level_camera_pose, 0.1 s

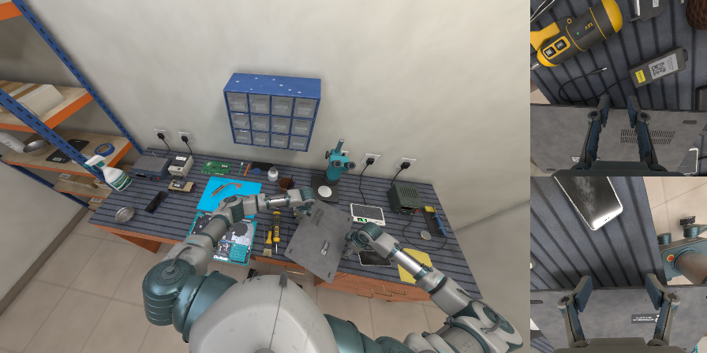R 382 891 229, -3 100 2, -52 0 -85, 82. L 169 881 376, 0 100 -1, 52 1 85, 29. Base. Camera 1734, -1 81 59, 100 1 0
R595723307497600502448500415082 L542720344500600499552501585029 B500500500

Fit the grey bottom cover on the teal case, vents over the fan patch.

R592722309495600503449500414082 L543719343504600497552500586029 B473544495
